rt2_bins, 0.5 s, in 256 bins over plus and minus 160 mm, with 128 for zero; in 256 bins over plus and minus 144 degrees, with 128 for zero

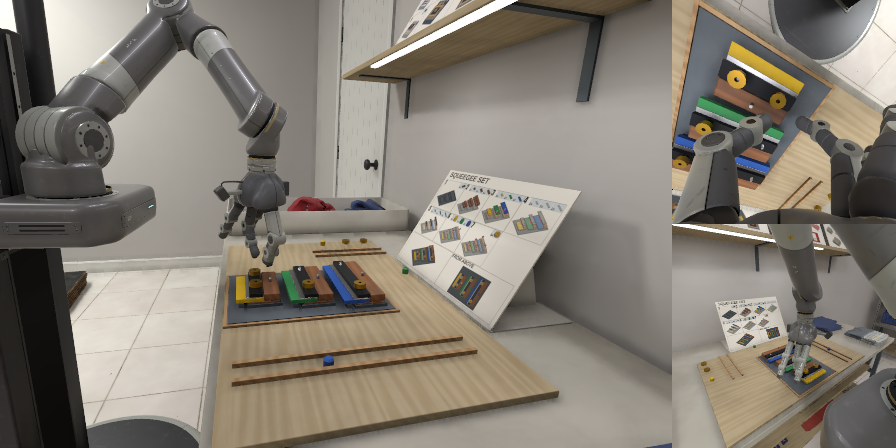R 417 -8 95, -2 4 -100, -53 84 4, 32, tips 0 -28 176, 30 124 157, 0 26 178, -30 125 157. Base. Camera 449 -776 341, 16 96 -23, 99 -16 4

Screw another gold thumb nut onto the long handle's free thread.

0 177 192 130 128 128 165 202 128 128 128 128 128 128 128 128 128 128 128 128 128 128 128
